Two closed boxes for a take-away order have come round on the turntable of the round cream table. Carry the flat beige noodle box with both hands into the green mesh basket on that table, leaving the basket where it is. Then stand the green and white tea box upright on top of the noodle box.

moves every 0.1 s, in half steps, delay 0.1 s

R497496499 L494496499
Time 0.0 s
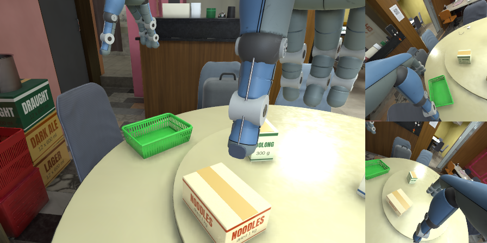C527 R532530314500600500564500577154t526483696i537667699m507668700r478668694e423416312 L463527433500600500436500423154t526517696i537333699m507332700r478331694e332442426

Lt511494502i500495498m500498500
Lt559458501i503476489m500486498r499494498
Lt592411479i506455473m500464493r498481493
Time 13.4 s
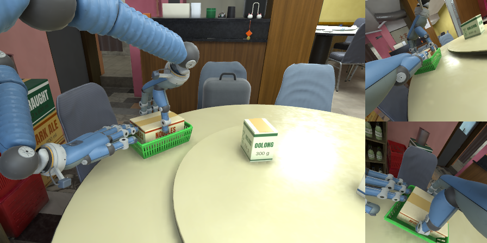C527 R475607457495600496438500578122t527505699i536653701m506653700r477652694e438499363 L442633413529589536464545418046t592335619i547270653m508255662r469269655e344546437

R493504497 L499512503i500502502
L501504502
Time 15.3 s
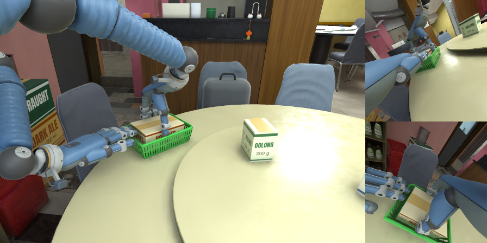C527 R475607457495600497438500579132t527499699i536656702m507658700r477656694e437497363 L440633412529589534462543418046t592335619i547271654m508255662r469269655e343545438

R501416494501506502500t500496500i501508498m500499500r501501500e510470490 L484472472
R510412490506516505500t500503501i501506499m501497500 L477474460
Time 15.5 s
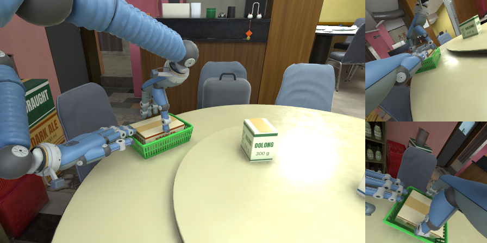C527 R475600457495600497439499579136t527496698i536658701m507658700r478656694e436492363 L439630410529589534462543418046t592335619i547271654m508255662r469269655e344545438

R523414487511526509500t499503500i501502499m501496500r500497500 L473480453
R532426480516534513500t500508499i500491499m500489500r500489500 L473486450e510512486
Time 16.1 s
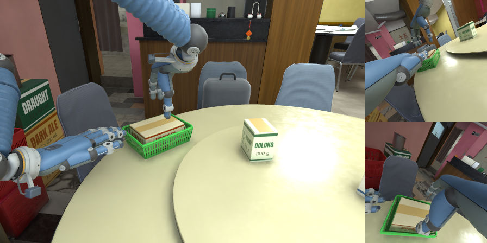C527 R485583453488598516468481593115t527504698i537647700m507644700r478647694e438469354 L433627398529589534462544418046t592335619i547271654m508255662r469269655e347547434

R552476474517540508500t500502500i500497500 L489498488
R554482473516540506500t500504500i500497500m500498500
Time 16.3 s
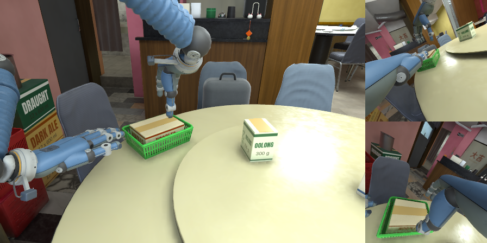C527 R490581452487596524481474595109t527510699i537646700m507643700r478644694e441464351 L432627397529589534462544418046t592335619i547271654m508255662r469269655e347547433

R554486473515540504500t500509500i500493500m500496500 L496498498
R556490472514540503500t500500499i500501500m500499500
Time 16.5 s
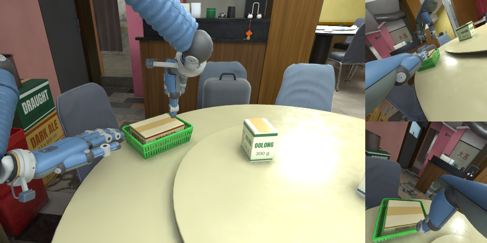C527 R495580450489595530494469595104t527512698i537642700m507641700r478644694e443460347 L432627397529589534462544418046t592335619i547271654m508255662r469269655e347547433

R558494472513540501500t500495500i500501500m500502500
R558498472510542500500 L497496499
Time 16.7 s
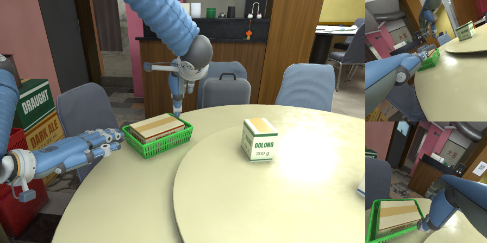C527 R501579448492593536507465593106t527510698i537643700m507642700r478644694e445458344 L432627397529589534462543418046t592335619i547271654m508255662r469269655e347547433

R557498473510542500500t500496500
R555498474507542500500
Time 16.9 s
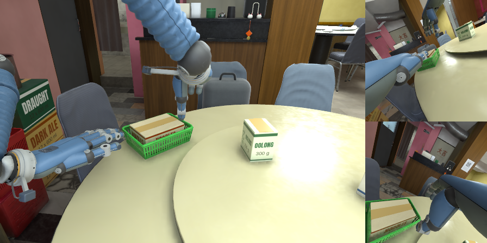C527 R507579446497592540520461590110t526507698i537643700m507643700r478644694e446456342 L432627397529590534462543418046t592335619i547271654m508255662r469269655e347547433

R557500473504542499500
R561498475500544500500
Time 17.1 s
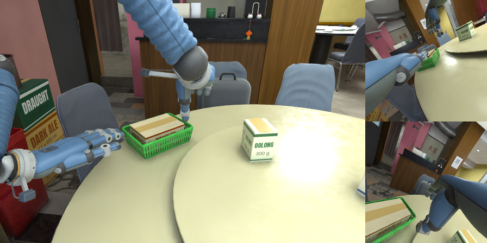C527 R513579443502591542532459586111t526507698i537643700m507643700r478644694e445455341 L432627397529590534462543418046t592335619i547271654m508255662r469269655e347547433

R561498475498544501500
R560496478497544502500
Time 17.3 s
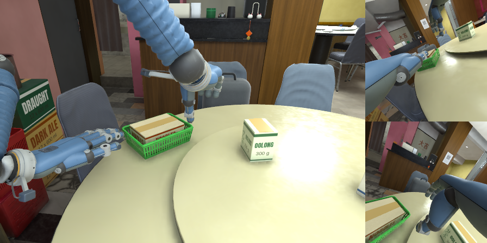C527 R519580441507591541545460580111t526506698i537643700m507643700r478644694e443454342 L432627397529590534462543418046t592335619i547271654m508255662r469269655e347547433

R560498478495544503500
R563498479493544505500
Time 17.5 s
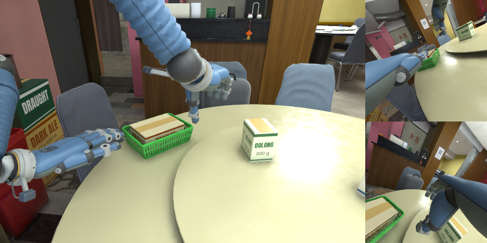C527 R525580439511591539556462573111t526506698i537643700m507643700r478644694e440454344 L432627397529590534462543418046t592335619i547271654m508255662r469269655e347547433

R564496480492542506500
R564494480490542507500
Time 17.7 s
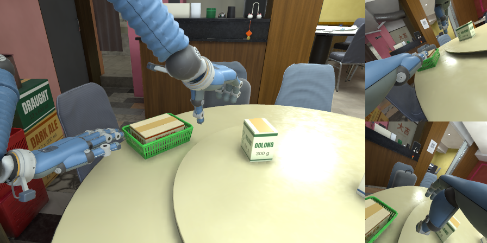C527 R532581436513593535567465566111t526506698i537643700m507643700r478644694e439454346 L432627397529589534462543418046t592335619i547271654m508255662r469269655e347547433

R565492482491542508500
R565492482491542511500
